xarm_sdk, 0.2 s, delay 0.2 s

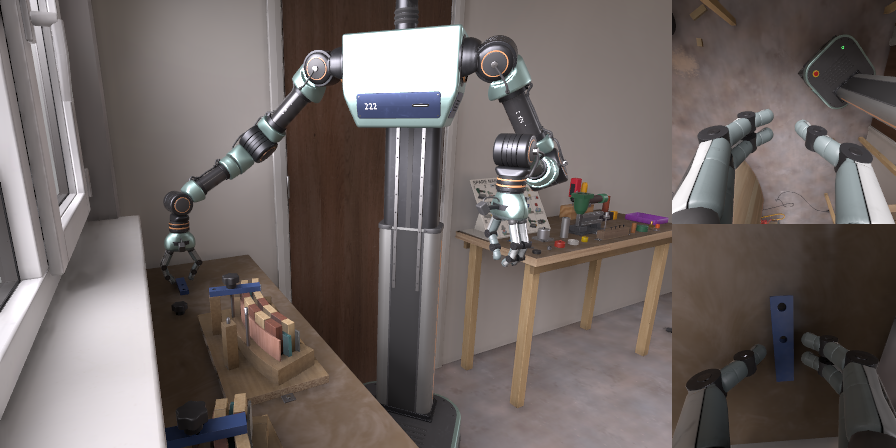R 313 -629 839, 4 -3 -100, 76 -65 5, 39, tips 0 -28 145, 12 27 147, -12 27 146. L 305 298 1018, 0 0 -100, -75 -66 1, 23, tips 0 21 145, 12 -19 146, -12 -19 146. Base. Camera 1266 289 1320, -90 -37 -25, -38 93 -1
right.set_servo_cartesian([313.3, -628.6, 839.1, 177.1, 0.1, 49.7])
right.set_gripper_position(261)
right.move_thumb(0.0, -28.4, 144.9)
right.move_index(11.5, 27.4, 147.0)
right.move_middle(-11.5, 27.3, 146.3)
left.set_servo_cartesian([305.2, 297.6, 1017.8, 179.7, 0.0, -48.6])
left.set_gripper_position(157)
left.move_thumb(0.0, 21.0, 145.2)
left.move_index(11.5, -19.5, 146.4)
left.move_middle(-11.5, -19.5, 146.4)
base.move(0.0, 0.0, 0.0)

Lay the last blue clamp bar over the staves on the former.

right.set_servo_cartesian([313.3, -630.9, 821.4, 177.1, 0.1, 49.3])
right.set_gripper_position(234)
right.move_thumb(0.0, -24.9, 144.4)
right.move_index(11.5, 23.4, 145.5)
right.move_middle(-11.5, 24.3, 145.8)
left.set_servo_cartesian([305.1, 297.6, 1017.9, 179.7, 0.0, -48.6])
left.set_gripper_position(163)
left.move_thumb(0.0, 21.8, 145.2)
left.move_index(11.5, -19.4, 146.3)
left.move_middle(-11.5, -19.4, 146.3)
